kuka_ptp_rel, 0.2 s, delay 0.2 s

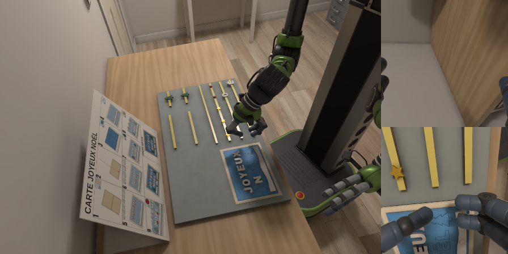R joints -37 13 107 -30 -95 -133, 486 30 54, -5 3 -100, -95 31 5, 23, tips 0 -21 129, 12 19 130, -12 19 130. L joints 35 -10 134 18 -99 -31, 492 371 144, 94 -5 -34, -34 2 -94, 126, tips 0 75 145, 12 -74 147, -12 -74 147. Torso joints 611. Base. Camera 869 469 776, -25 -61 -76, -88 47 -9

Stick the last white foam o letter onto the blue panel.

R: PTP_REL {A1 4.80, A2 -5.61, A3 5.96, A4 1.63, A5 2.51, A6 -3.85}
